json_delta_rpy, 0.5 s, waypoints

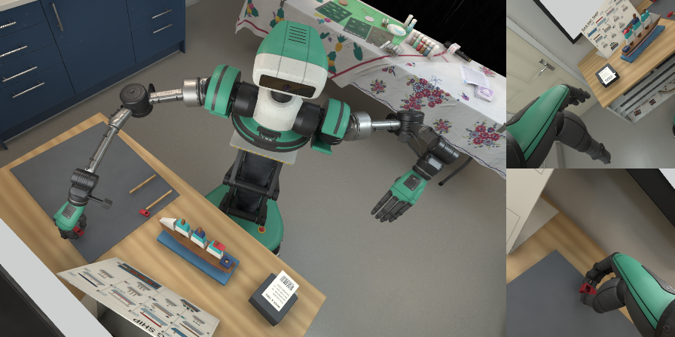R 580 -523 44, 1 -1 -100, 96 -27 1, 12, tips 15 31 125, 24 59 125, 6 58 126, -10 40 60, -21 40 54. L 297 412 364, 0 0 -100, -87 49 1, 96, tips 15 12 123, 21 -106 124, 4 -106 125, -13 -107 122, -28 -104 102. Base. Camera 894 -8 1146, -59 -1 -81, -25 95 17

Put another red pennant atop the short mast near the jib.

{"right": {"position": {"x": -0.4, "y": 3.9, "z": 8.7}, "rotation": {"roll": -0.2, "pitch": 1.6, "yaw": 2.5}, "grip": 0.00, "thumb": {"thumb_x": 1.4, "thumb_y": 16.5, "thumb_z": -4.8}, "index": {"index_x": -1.4, "index_y": -7.4, "index_z": -2.4}, "middle": {"middle_x": -0.5, "middle_y": -7.9, "middle_z": -3.8}, "ring": {"ring_x": 0.0, "ring_y": 1.1, "ring_z": -2.6}, "little": {"little_x": -0.1, "little_y": 1.4, "little_z": -2.0}}, "left": {"position": {"x": 0.3, "y": 0.0, "z": -0.1}, "rotation": {"roll": -0.6, "pitch": 0.1, "yaw": 0.5}}, "base": {"forward": 0.3, "left": 0.0, "turn_left": 0.0}}
